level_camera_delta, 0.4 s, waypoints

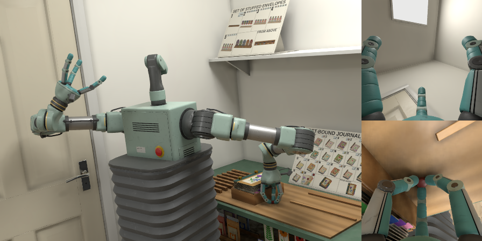R 335 731 1826, 0 100 0, -36 0 -93, 15, tips 0 -15 146, 14 8 146, -13 7 146. L -359 36 1565, 64 -75 16, 76 64 -8, 142, tips 0 82 147, 71 -41 147, -71 -41 147. Base. Camera 756, -2 17 98, 99 11 0

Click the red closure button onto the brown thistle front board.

R500441500500501500485t500508496i489494494m511494494 L500500500 B500500500
